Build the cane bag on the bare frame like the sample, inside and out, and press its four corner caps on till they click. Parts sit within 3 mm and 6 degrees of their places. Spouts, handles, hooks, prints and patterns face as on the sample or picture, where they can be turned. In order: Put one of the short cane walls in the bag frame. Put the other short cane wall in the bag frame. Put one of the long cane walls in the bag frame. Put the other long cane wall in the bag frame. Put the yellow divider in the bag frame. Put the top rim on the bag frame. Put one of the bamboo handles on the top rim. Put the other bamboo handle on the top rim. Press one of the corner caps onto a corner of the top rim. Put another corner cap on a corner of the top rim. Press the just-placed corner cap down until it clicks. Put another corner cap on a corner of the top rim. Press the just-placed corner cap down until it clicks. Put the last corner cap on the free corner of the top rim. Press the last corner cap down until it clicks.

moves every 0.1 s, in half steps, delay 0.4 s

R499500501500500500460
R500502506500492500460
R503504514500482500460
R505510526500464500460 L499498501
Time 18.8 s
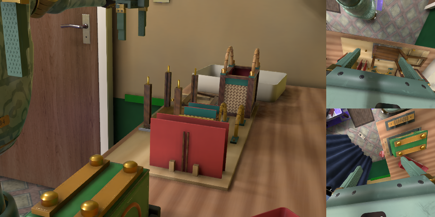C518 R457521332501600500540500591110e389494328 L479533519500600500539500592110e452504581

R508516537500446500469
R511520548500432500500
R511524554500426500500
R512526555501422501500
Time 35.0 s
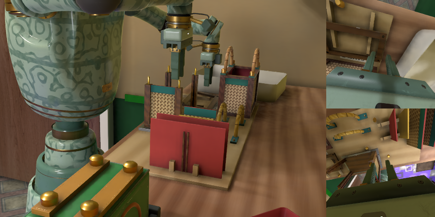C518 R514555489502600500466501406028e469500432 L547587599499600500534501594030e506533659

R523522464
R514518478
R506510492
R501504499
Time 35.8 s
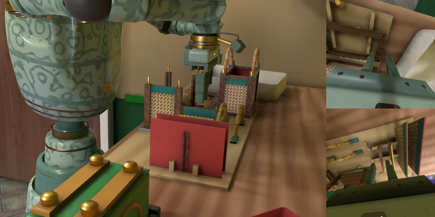C518 R527563469502600500466500406028e466504429 L547587599499600500534501594030e506533659

hold
R499498501
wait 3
R497510500
R499524499
R499540499
R500550500
R500556500
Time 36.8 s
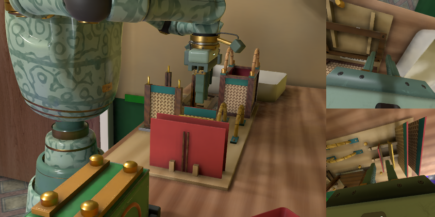C518 R527563469502600500466500406028e466504429 L547587599499600500534501594030e506533659

R499554499
R497542500
R499528501
R500512500
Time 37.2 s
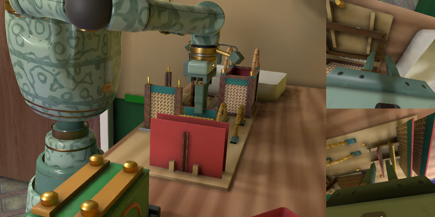C518 R527572469502600500466500406028e466508429 L547587599499600500534501594030e506533659

hold
hold
R497500500499500501472
hold
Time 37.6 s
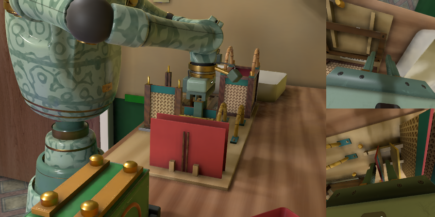C518 R527581469502600500466500406028e466514430 L547587599499600500534501594030e506533659

R500498500
hold
hold
hold
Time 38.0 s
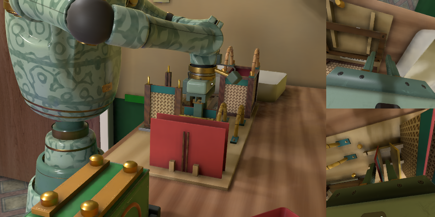C518 R527582469501600499466499406013e466514430 L547587599499600500534500594030e506533659

R500486500
R499472501
R500452503500498500500
R498436507500494500500
R498418518501480499500
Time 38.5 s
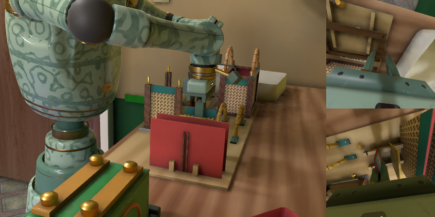C518 R527581469501600499466499406003e467514430 L547587599499600500534501594030e506533659

R497410528500466500500
R494420542501452501500
R492434555501438501500
R492450564500428500500
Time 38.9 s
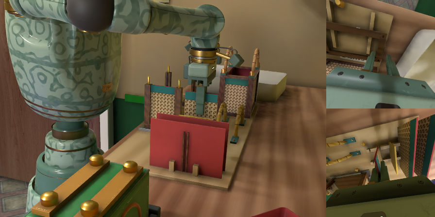C518 R527570470502600499470500405003e467508429 L547587599499600500534501594030e506533659

R493466565500424500500
R493472568501422501500
R492476566501424501500
R492476566500422500500
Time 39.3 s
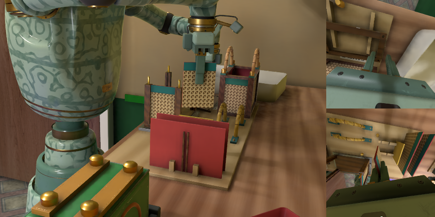C518 R526553480502600500510500401003e469497432 L547587599499600500534500594030e506533659

R492474566501422499500
R492474566501422501500
R492476566501424501500
R493480568501422501500
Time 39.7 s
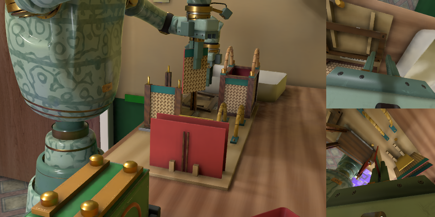C518 R524547495501600500564499423003e475490439 L547587599499600500534500594030e506533659

R492482566501422499500
R492484566501422499500e521488547
R492486566500422500500e520490550
R492490566500424500500
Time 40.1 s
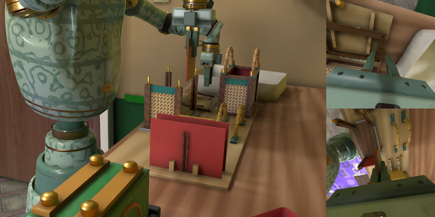C518 R522542510500600500596500473003e480485449 L547587599499600500534500594030e506533659

R492492566500422500500
R492494566501422499500
R492498566503424500500
R492500561501430501500
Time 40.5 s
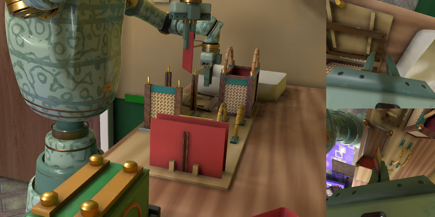C518 R521539525500600500595500532003e485481460 L547587599499600500534500594030e506533659

R495500552500438500500
R495498538501454499500
R497498525501470499500
R497500511500486500500
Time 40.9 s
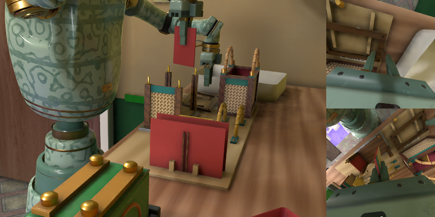C518 R519539539499600500562500579003e488479472 L547587599499600500534500594030e506533659

R499502501500496500500
hold
hold
hold
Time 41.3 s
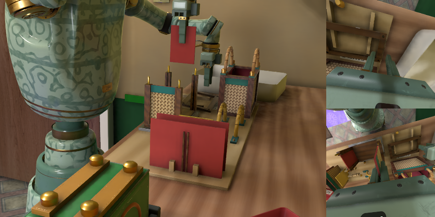C518 R518538547500600500534500594003e489478480 L547587599499600500534500594030e506533659

R500508500
R501518499
R501524499
R500526500
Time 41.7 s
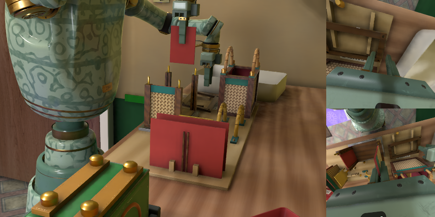C518 R518539547500600500534500594003e489478481 L547587599499600500534501594030e506533659

R499528501
R499528501
R500528500
R499532499
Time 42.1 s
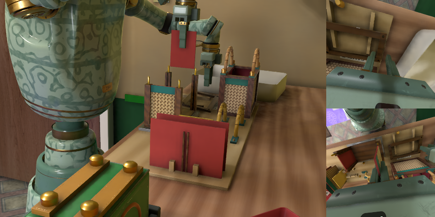C518 R519543547500600500534500594003e490480480 L547587599499600500534501594030e506533659

R499546499
R497562500
R499580501e510556502
R499588501
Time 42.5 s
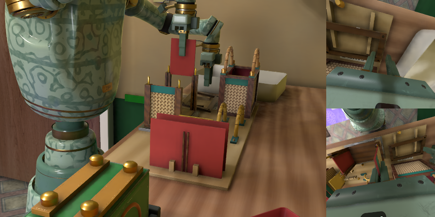C518 R519550547500600500534500594003e491484481 L547587599499600500534501594030e506533659

R499578499
R499560499
R499540501
R499526501
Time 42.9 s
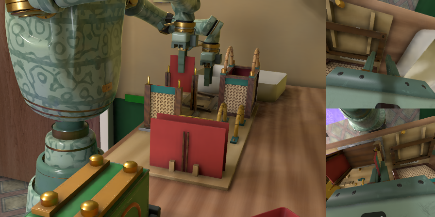C518 R519565547500600500534500594003e493493481 L547587599499600500534501594030e506533659

R499512499
R499508499
hold
hold
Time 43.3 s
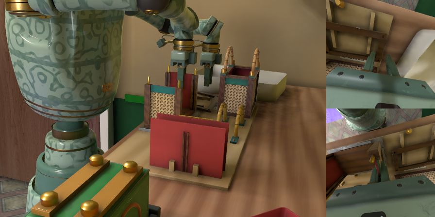C518 R519577547500600500534500594003e494502482 L547587599499600500534501594030e506533659

R500508500500500500525
hold
hold
hold
R497490500
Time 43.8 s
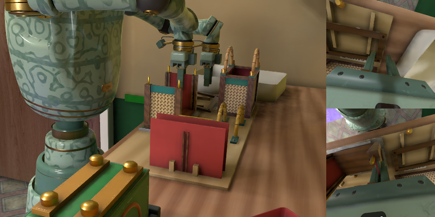C518 R519577547500600500534500594003e494502482 L547587599499600500534501594030e506533659

R499478499
R500458497
R500436497500502500500
R500422492500508500500
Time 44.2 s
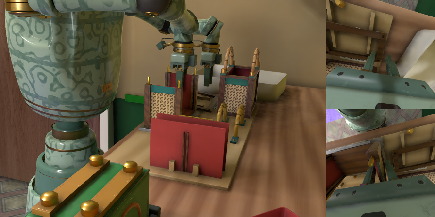C518 R519578547500600500534500594028e494503482 L547587599499600500534501594030e506533659

R500414480499518501500
R501424466500532503500
R502442451503546503500
R502464436503558503500e485492439
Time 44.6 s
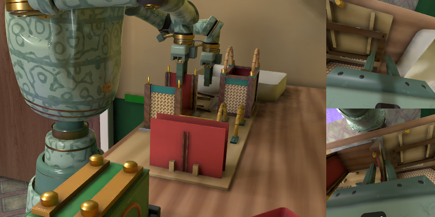C518 R519570547500600500535500594028e493497481 L547587599499600500534501594030e506533659

R504486427501566504500e484508435
R504500421501572504500
R504506421503574503500
R503508422503574503500
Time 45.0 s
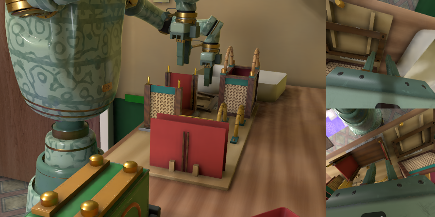C518 R519553539499600501556499583028e491487473 L547587599499600500534501594030e506533659

R504508421504574501500
R505510419504574501500
R505510422503574500500
R507508421503576500500
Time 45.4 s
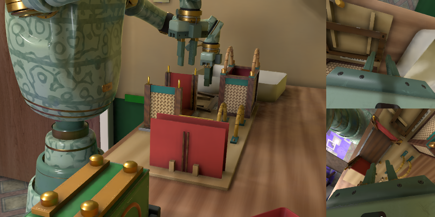C518 R520552523498600504590500543028e486490457 L547587599499600500534501594030e506533659

R507508421503574500500
R505508419503574497500
R505508419503574497500
R505510419503574497500
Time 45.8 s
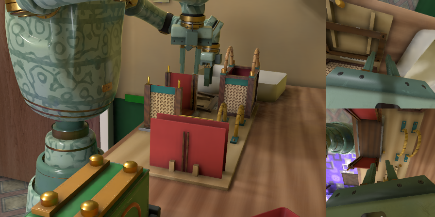C518 R522554505501600508599500488028e478494442 L547587599499600500534501594030e506533659

R508510420500574497500
R507508418500574497500
R505508419501574496500
R505508417500574494500
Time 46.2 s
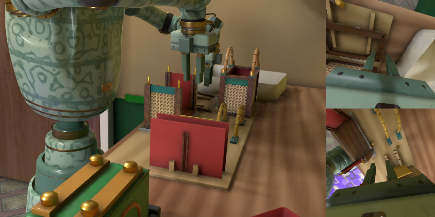C518 R523556487508599509577500436028e468498431 L547587599499600500534501594030e506533659

R507510418499572496500
R505512425499568496500
R504512435499558496500
R502512451499544499500
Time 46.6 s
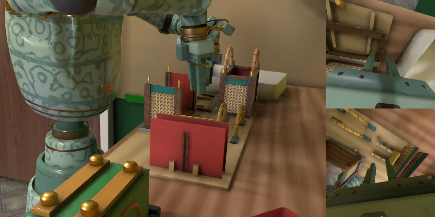C518 R525558469514599505530500405028e459501423 L547587599499600500534501594030e506533659

R502512467499528499500
R500510483499514499500
R500506494
R500502500500502500500
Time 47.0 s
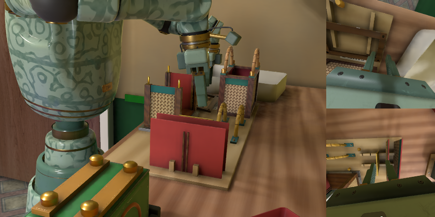C518 R526561452518598497480500402028e453504420 L547587599499600500534501594030e506533659

hold
hold
hold
R500510500
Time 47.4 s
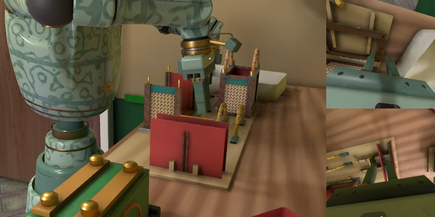C518 R527563448518598494466500406028e452505419 L547587599499600500534501594030e506533659

R500522500
R500538500
R500550500500502500500
R499558499
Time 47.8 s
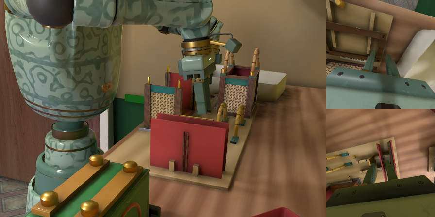C518 R527564448518598494466500406028e452505419 L547587599499600500534501594030e506533659

R499556499
R497542500
R499528501
R500514500
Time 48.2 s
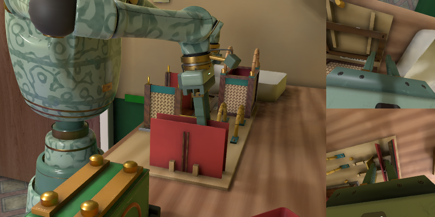C518 R527573448517598494465500406028e452509420 L547587599499600500534501594030e506533659

hold
hold
R499498501500500500472
hold
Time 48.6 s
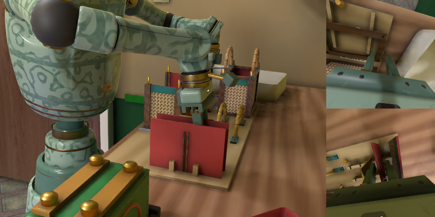C518 R527582447517598494465500406028e453515421 L547587599499600500534501594030e506533659

hold
hold
hold
hold
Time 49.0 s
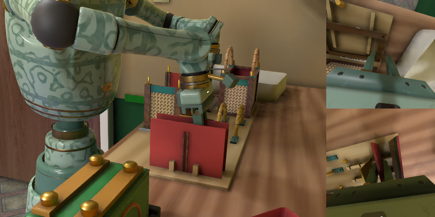C518 R527582447517598494465500406004e453515421 L547587599499600500534500594030e506533659

R500486500
R500472500
R499454501
R500438503
R500418506500504500500
R498406510500508500500
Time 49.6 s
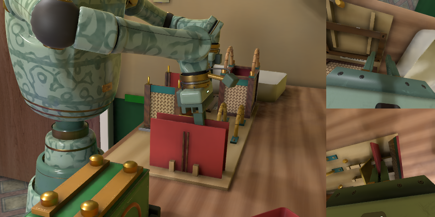C518 R527581447517598493465500406003e453514421 L547587599499600500534500594030e506533659

R497400523500514500500
R495402535500524500500
R495416552499536501500
R493430568500546503500
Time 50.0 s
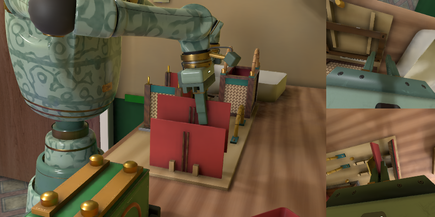C518 R527568448518598493464500407003e452508420 L547587599499600500534500594030e506533659

R492446580501554501500
R490458593500562500500
R489472597500566500500
R489480600500568500500
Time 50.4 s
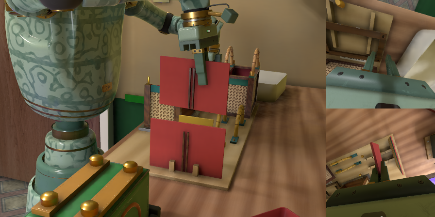C518 R526547456516598490447500415003e456497422 L547587599499600500534500594030e506533659

R489488603500570500500
R489496603500568500500
R486500603501568499500
R489500597501566499500
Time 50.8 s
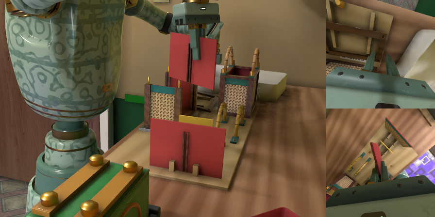C518 R524538475510598484415500447003e468491432 L547587599499600500534500594030e506533659

R490504585501556501500e537508564
R491506568500544500500
R494508545501530499500
R495510527501520499500e508510517
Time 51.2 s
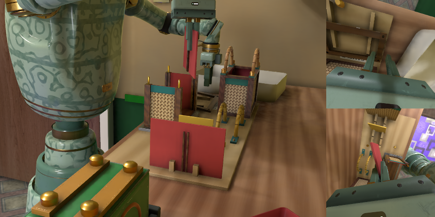C518 R521536498502598481400501496003e481492448 L547587599499600500534500594030e506533659

R497508511e503498509
R499504504e499494501 Le497508497
Re499496499
R499500499
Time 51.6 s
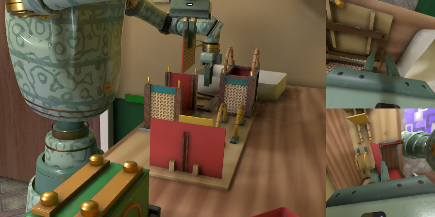C518 R519538513495598482405501530003e488494460 L547587599499600500534501594030e506533659

hold
hold
hold
R499508499
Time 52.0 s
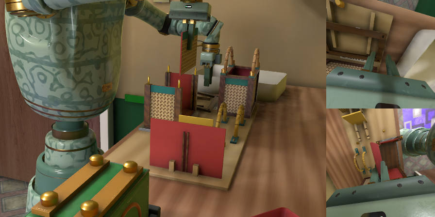C518 R519539515495598483406501534003e488493461 L547587599499600500534501594030e505534659

R499516499503500500500
R499524499
R499526499
R499528499
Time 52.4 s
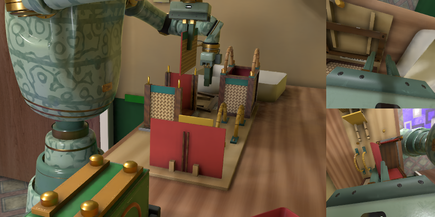C518 R519539515495598483406501534003e488493461 L547587599499600500534501594030e505534659

R500528500
R500530500
R499532499
R497548500
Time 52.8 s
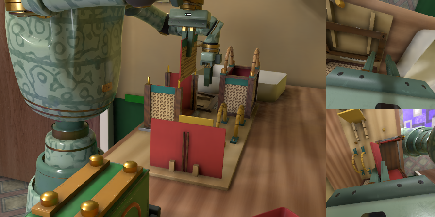C518 R519545514494599484406500534003e488497460 L547587599499600500534501594030e505534659

R497566500
R500578500
R500584500
R497572500
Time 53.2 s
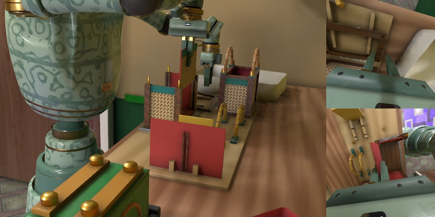C518 R519552514495599484406500534003e488502459 L547587599499600500534501594030e505534659

R497554500
R499538499
R499526499
hold
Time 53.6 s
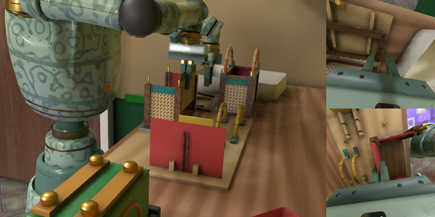C518 R519570514494598484406500534003e488513459 L547587599499600500534501594030e505534659

R500502500
hold
hold
R499502499500500500525
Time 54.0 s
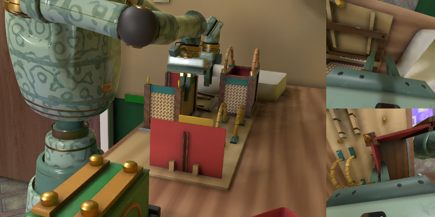C518 R519577514495598483406501534003e487519460 L547587599499600500534501594030e505534659

hold
hold
R499498501
R499492501
R500478500
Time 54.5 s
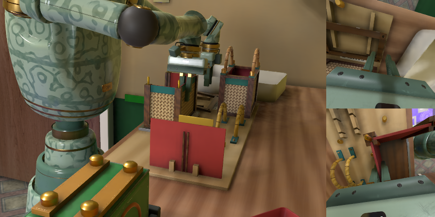C518 R519578514494598483406500534021e487519460 L547587599499600500534501594030e505534659

R500458500
R500438497
R500424489500494500500
R500418477500486500500
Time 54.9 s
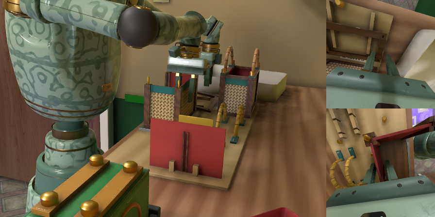C518 R519577514494598483406500534028e487519460 L547587599499600500534501594030e505534659

R501428463500478500500
R502446445500468500500
R502468428500458500500
R503490414499450501500
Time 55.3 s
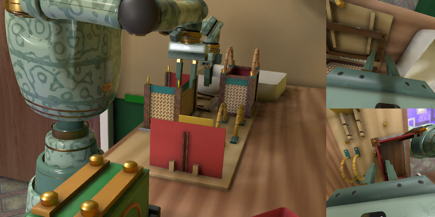C518 R519565513495599484405501532028e487510458 L547587599499600500534501594030e505534659

R503506405499446501500
R504514401500442500500
R503518400500440500500
R503518400499440501500
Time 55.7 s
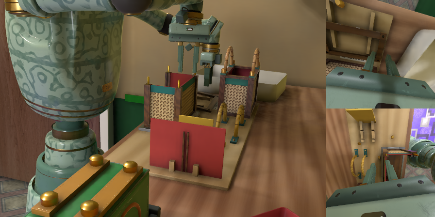C518 R520553501500599483400501509028e483500449 L547587599499600500534501594030e505534659

R503518400499440499500
R504518401499440499500
R504518401499440499500
R504518404500442500500
